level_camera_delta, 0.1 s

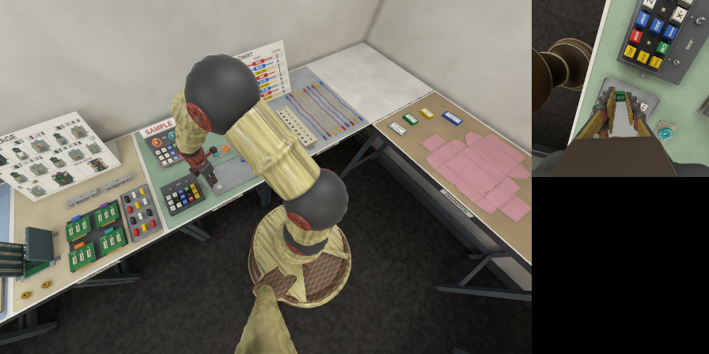R -262 799 385, 1 100 0, -81 1 58, 19. Camera 885, 0 89 45, 100 0 0

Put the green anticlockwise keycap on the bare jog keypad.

R468500486500463501494
